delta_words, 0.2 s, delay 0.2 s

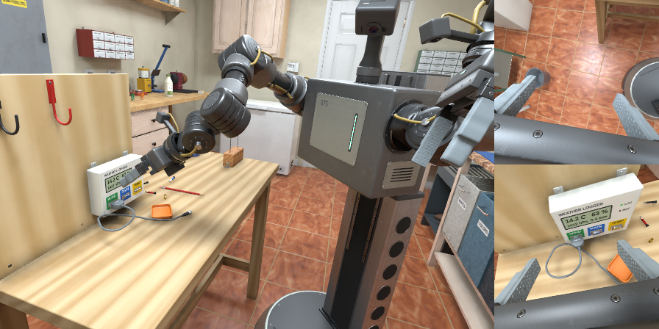R -243 280 681, -72 63 28, 35 -1 94, 110. L 252 92 355, -39 90 -17, 30 30 91, 110. Base. Camera 1242, 3 33 94, 100 -8 0

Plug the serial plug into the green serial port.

done
